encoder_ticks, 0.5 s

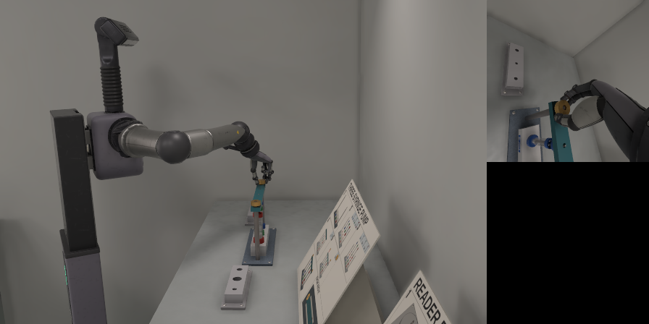R joints 108 83 72 120 -104 -56 28, 472 -250 187, -2 0 -100, 97 24 -2, 21, tips 12 23 104, 20 56 105, 6 56 105, -8 34 49. Torso joints 807. Base. Camera -210 -1712 604, 38 90 -21, 92 -40 -4
3279,2992,2867,3411,866,1410,2362,21,12,23,104,20,56,105,6,56,105,-8,34,49,807,0,0,2048

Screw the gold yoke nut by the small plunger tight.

3220,2782,2914,3415,668,943,3268,6,14,29,103,20,53,104,6,53,104,-8,34,48,807,0,0,2048
